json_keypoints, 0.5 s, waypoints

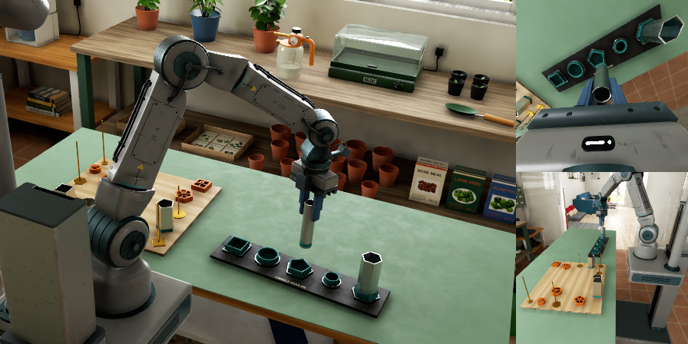R 408 -314 204, -1 0 -100, -42 -91 0, 29. Base. Camera -868 -679 1047, 81 32 -49, 40 -91 6
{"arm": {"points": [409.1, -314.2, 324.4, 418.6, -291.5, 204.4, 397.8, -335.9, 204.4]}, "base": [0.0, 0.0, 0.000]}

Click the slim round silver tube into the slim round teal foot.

{"arm": {"points": [417.2, -389.0, 271.0, 420.9, -380.1, 151.0, 412.4, -398.2, 151.1]}, "base": [0.1, 0.0, -0.001]}
